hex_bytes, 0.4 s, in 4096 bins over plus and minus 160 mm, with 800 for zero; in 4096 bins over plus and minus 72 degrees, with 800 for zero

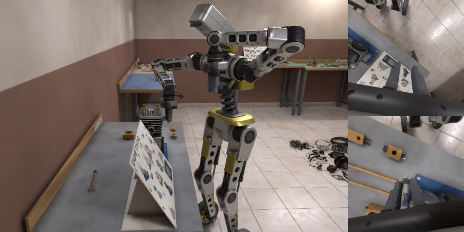R -31 526 1527, 0 100 0, 60 0 -80, 20. L 167 250 1107, 0 100 0, 50 0 -87, 24. Base. Camera 1431, 0 32 95, 100 0 0

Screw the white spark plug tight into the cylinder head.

56A90746180080081BFFF800800800800800800C89800800800
